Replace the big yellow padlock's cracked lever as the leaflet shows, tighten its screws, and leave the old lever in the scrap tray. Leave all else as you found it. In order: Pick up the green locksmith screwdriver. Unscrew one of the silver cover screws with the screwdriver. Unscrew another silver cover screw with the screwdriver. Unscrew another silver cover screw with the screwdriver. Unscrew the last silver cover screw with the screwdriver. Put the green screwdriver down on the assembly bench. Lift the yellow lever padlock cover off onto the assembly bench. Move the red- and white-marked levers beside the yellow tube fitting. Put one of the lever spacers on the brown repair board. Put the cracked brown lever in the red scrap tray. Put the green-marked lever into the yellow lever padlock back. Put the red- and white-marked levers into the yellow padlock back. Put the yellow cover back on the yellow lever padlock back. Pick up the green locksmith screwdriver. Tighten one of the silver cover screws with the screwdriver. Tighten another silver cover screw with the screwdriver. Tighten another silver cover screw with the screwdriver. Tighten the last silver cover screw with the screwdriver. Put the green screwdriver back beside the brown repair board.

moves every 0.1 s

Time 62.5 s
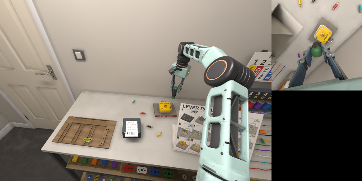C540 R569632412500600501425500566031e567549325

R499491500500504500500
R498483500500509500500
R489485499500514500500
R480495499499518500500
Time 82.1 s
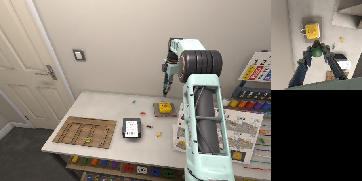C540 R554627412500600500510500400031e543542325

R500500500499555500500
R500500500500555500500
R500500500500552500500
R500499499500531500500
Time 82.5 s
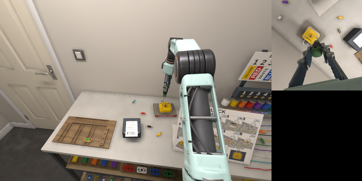C540 R554626412500600500438500421031e540543326

R501499500500511500500
hold
R500500500
R500500500500500500500
hold
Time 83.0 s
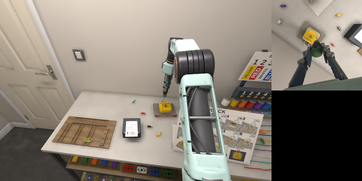C540 R554626412500600500435500424031e540543326

R499504499500504500500
R499513499500511500500
R499516500500512500500
R500512500
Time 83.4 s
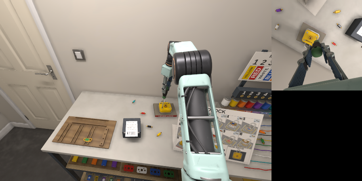C540 R553632412500600500426500433031e539543326

R500506500500489500500
R500503499500467500500
R500501499500451500500
R501501499500446500500
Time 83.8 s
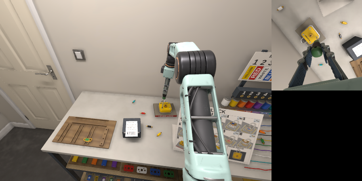C540 R553632412500600501471501404031e541543326

R501501500499447500500
R500501500499447500500
R500501499500446500500
R500501499500446500500
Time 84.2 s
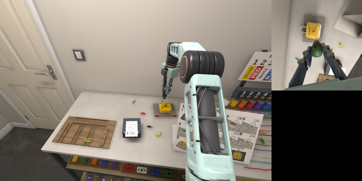C540 R553632412500600501549501413031e545543326

R500501500500447500500
R500501500499446500500
R501501500500447500500
R500501500500446500500
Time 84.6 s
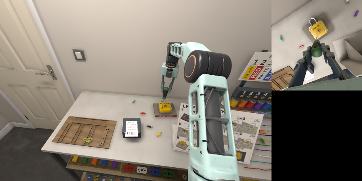C540 R553632412500600500597500475031e549544326

R500501500500446500500
R500501500500446500500
R500501500500446500500
R500502500500446500500
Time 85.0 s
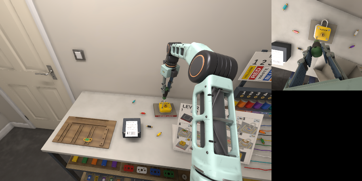C540 R553632412501600500584499554031e553544325

R500502500500446500500e513504501
R500502500500447500500
R500502500499447501500
R500502500499447501500
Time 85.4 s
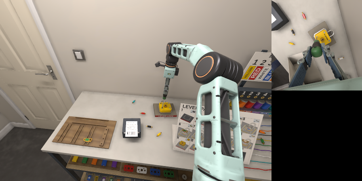C540 R554632412501600500529500596031e558546326

R499502499500446500500
R499502499500446500500
R500501500499461501500
R500500500499487501500
